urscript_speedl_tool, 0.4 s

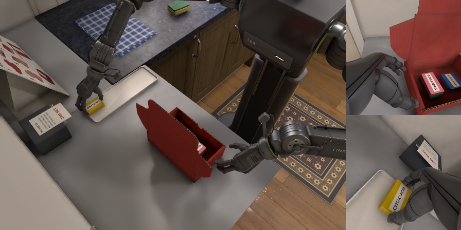R -275 816 618, 0 100 0, -71 0 -71, 63, tips 13 3 105, 20 78 106, 6 78 105, -8 34 53, -17 33 48. L 173 739 376, -47 74 48, 63 -10 77, 58, tips 12 -4 105, 20 -75 105, 5 -74 105, -8 -34 55, -18 -33 50. Base. Camera 841, 2 82 57, 100 -2 0

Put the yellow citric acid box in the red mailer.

speedl(in_tool([-0.001, -0.040, -0.097, 0.00, 0.00, 0.00]), a=5) # right
rq_move(104) # right
set_thumb([0.000, 0.002, -0.004]) # right
set_index([-0.001, -0.009, -0.002]) # right
set_middle([-0.002, -0.007, 0.000]) # right
set_ring([0.000, 0.000, -0.004]) # right
set_little([-0.001, 0.003, -0.008]) # right
speedl(in_tool([0.000, 0.000, 0.000, 0.00, 0.00, 0.00]), a=5) # left
rq_move(72) # left
set_thumb([0.000, 0.000, 0.000]) # left
set_index([0.000, 0.000, 0.000]) # left
set_middle([0.000, 0.000, 0.000]) # left
set_ring([0.000, 0.000, 0.000]) # left
set_little([0.000, 0.000, 0.000]) # left
set_base([0.000, 0.000, 0.000])
